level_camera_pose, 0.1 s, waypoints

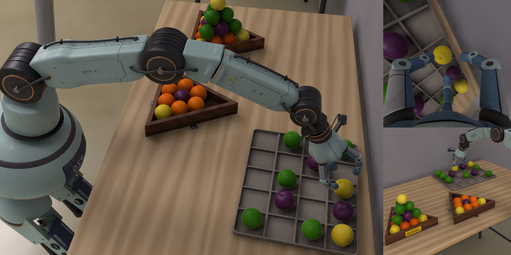R 392 1024 873, 49 87 -9, 28 -25 -93, 57, tips 0 -36 146, 32 18 146, -31 18 146. Base. Camera 1113, 0 70 71, 100 0 0
R598756468549587491528475407057t500500500i500500500m500500500 B500500500

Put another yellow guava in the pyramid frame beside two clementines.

R599758468549587491528475407057t500501500i499500500m501500500
